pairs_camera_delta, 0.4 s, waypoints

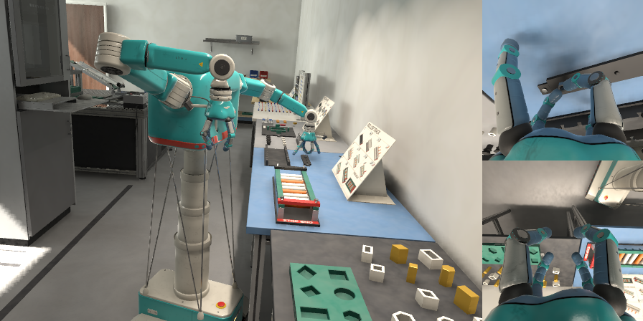R -64 -44 1086, -6 96 27, 72 -15 68, 49, tips 0 -31 123, 31 0 123, 0 31 123, -31 0 123. L 371 -40 2175, -5 96 28, 40 28 -87, 8, tips 0 11 111, 80 0 120, 0 -11 111, -86 0 117. Base. Camera 559, 6 -96 -27

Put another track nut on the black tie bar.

R: position x=+0 y=+0 z=+0 thumb thumb_x=+0 thumb_y=+0 thumb_z=+0 index index_x=+0 index_y=+0 index_z=+0 middle middle_x=+0 middle_y=-1 middle_z=+0 ring ring_x=+1 ring_y=+0 ring_z=+0 | L: position x=-13 y=+0 z=-76 rotation rx=-0.2 ry=-7.9 rz=-1.7 grip=-8 thumb thumb_x=+0 thumb_y=-2 thumb_z=-1 index index_x=+5 index_y=+0 index_z=-3 middle middle_x=+0 middle_y=+3 middle_z=-2 ring ring_x=-4 ring_y=+0 ring_z=-3
